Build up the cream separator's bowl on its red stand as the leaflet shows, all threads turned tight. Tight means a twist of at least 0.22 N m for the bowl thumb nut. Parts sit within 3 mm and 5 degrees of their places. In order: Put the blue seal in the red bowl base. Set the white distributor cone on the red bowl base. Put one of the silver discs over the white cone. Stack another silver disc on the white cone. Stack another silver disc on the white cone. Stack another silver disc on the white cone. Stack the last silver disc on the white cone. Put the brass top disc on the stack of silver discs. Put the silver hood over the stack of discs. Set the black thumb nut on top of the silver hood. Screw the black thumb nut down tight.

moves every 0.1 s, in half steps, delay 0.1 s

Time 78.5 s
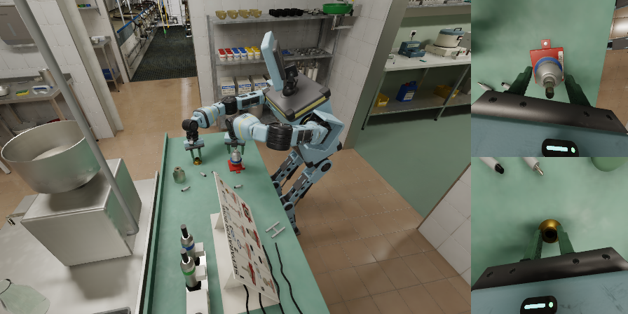C538 R437712513508597477406500467029e487658580 L496697507501599514599500486066e541627440

L500460500
R506486500500498500500 L501434493
R513458499500494500500e494472514 L507416482
R534436495500486500500e490458527 L517426458
R564430491500474500500 L530452431497498500500
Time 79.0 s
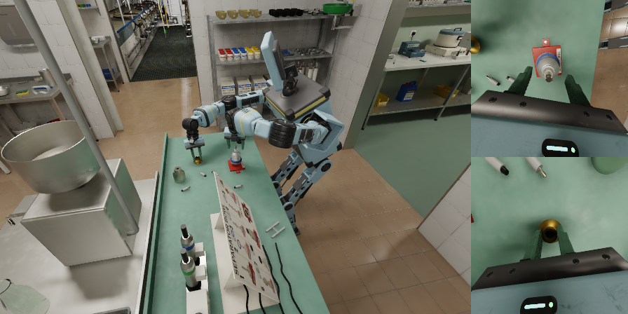C538 R439707513509597477407500464029e486653584 L497682504501599514599501486066e547620437

R586434488500466500500 L539478411e567498445
R591432486499464499500 L540486404497500500500e574502444
R592432488499464499500 L542490403496502499500
R591432486499464499500 L540490404496500499500
R591434486501462499500 L539490406496500499500
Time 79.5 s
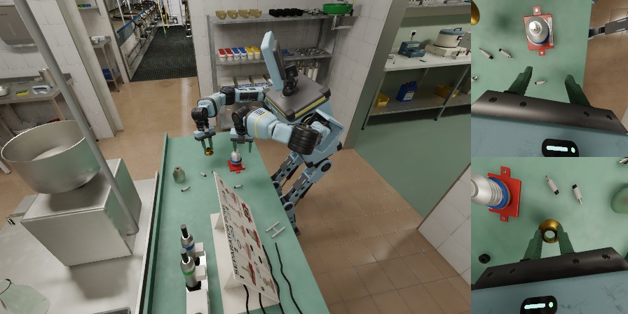C538 R462689510515597481422499437029e484644591 L507676480501599511599500487066e566623422

R591432486501462499500e509462489 L540488404496500501500
R591432486500464500500e510460490 L542488406496500501500e574522467
R589432488499464499500e511464486 L540488407496500499500e571520472
R588448489499462499500e513474482 L533490417496500499500e558520479
R585476489500460500500e510488479 L527494434
